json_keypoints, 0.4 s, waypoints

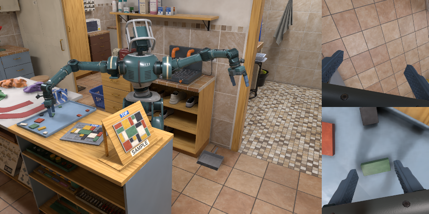R 286 -668 889, -1 0 -100, -99 -13 1, 65. L 417 693 1183, 13 34 -93, 85 45 28, 110. Base. Camera 1945 214 1756, -90 -2 -44, -3 100 0
{"right": {"points": [286.6, -668.6, 1009.4, 328.1, -662.5, 889.2, 243.8, -673.9, 889.6]}, "left": {"points": [401.7, 652.2, 1295.0, 472.2, 722.6, 1201.7, 362.2, 663.9, 1164.9]}, "base": [0.0, 0.0, 0.000]}

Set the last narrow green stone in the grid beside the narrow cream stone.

{"right": {"points": [286.4, -668.5, 1003.6, 327.9, -662.5, 883.3, 243.5, -674.0, 883.8]}, "left": {"points": [401.6, 652.3, 1295.0, 472.1, 722.7, 1201.7, 362.1, 664.0, 1164.9]}, "base": [-0.1, 0.0, 0.000]}
